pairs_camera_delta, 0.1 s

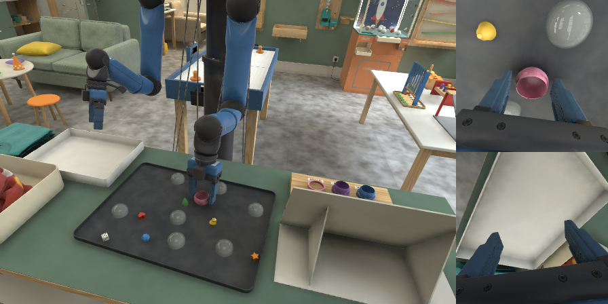R -486 -108 1026, -16 95 28, 55 32 -77, 94. L -80 136 872, -11 91 40, 92 25 -31, 60. Base. Camera 625, 4 -84 -55

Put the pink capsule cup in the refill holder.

R: position x=+0 y=+0 z=+0 | L: position x=+0 y=+0 z=-1 rotation rx=-0.1 ry=+0.0 rz=+0.0 grip=-25 | base forward=+0 left=+0 turn_left=+0.0
